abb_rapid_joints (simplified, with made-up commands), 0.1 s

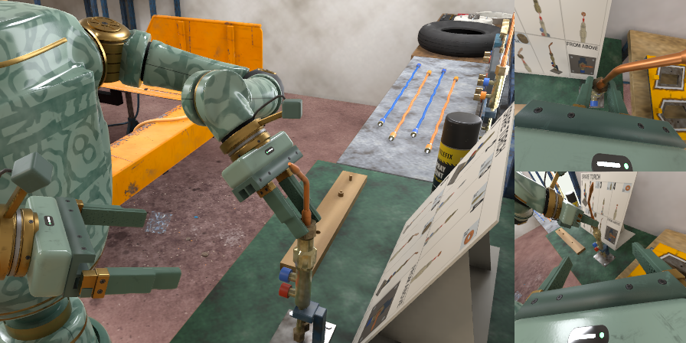R joints 87 71 -85 139 -131 30 -155, 428 -115 286, 54 75 -37, 81 -58 0, 110. L joints 76 28 -68 116 75 -114 104, 537 74 231, 69 -10 -71, -14 -99 0, 26. Torso joints 374. Base. Camera 719 -432 602, -39 78 -48, 90 44 -1
T_ROB_R: MoveAbsJ [87.3,71.5,-84.6,139.5,-130.9,30.0,-155.1], v10, fine, tool0;
T_ROB_R: g_MoveTo 110.0;
T_ROB_L: MoveAbsJ [76.4,27.8,-68.2,115.6,74.5,-113.7,104.4], v10, fine, tool0;
T_ROB_L: g_MoveTo 26.0;
Set_torso [373.9];
Set_base [0.0,0.0,0.0];

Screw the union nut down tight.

T_ROB_R: MoveAbsJ [87.3,71.8,-84.8,139.2,-130.1,29.4,-155.8], v20, fine, tool0;
T_ROB_L: MoveAbsJ [73.3,33.3,-63.4,115.6,74.6,-96.3,77.2], v300, fine, tool0;
T_ROB_L: g_MoveTo 22.3;
